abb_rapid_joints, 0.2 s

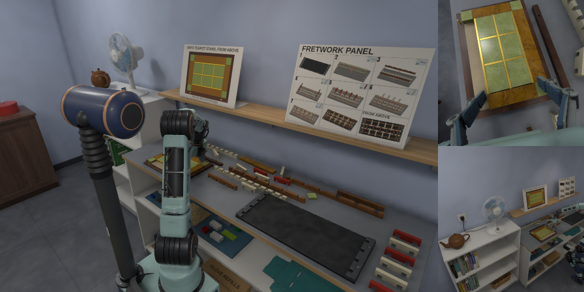R joints -37 20 1 97 21 46 114, 435 411 22, 8 40 -91, 99 2 10, 125. Torso joints 118. Base. Camera -285 -521 694, 63 64 -43, 70 -72 -4
MoveAbsJ [-37.3,20.5,1.1,96.9,20.8,45.7,113.6], vmax, fine, tool0;
g_MoveTo 125.4;
Set_torso [118.1];
Set_base [0.0,0.0,0.0];

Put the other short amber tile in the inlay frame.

MoveAbsJ [-36.7,19.1,0.9,95.8,20.1,48.3,112.4], vmax, fine, tool0;
